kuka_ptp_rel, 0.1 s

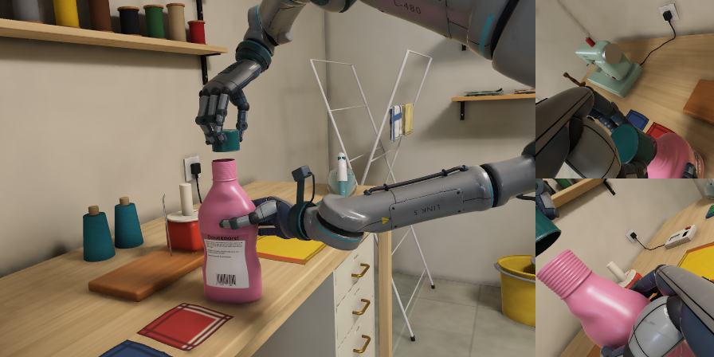R joints 60 -17 93 48 -43 51 -12, 642 308 157, 50 85 -16, 86 -50 0, 61, tips 15 10 122, 21 87 123, 4 87 123, -13 86 120, -28 84 106. L joints 122 18 40 51 -31 -125 161, 645 311 307, 1 0 -100, 20 -98 0, 41, tips 16 -17 122, 22 -73 123, 4 -73 123, -12 -65 120, -28 -83 106. Torso joints 790. Camera -103 566 369, 90 -40 -18, -42 -91 -6

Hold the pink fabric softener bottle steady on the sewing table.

R: PTP_REL {A1 0.00, A2 -0.04, A3 -0.01, A4 -0.05, A5 0.00, A6 -0.01, A7 0.01}
R: GRIP(45.5)
R: SET_ring({ring_x -0.1, ring_y -1.8, ring_z 0.0})
L: PTP_REL {A1 -0.02, A2 0.06, A3 -0.02, A4 0.08, A5 -0.08, A6 0.12, A7 -0.03}
L: GRIP(26.5)
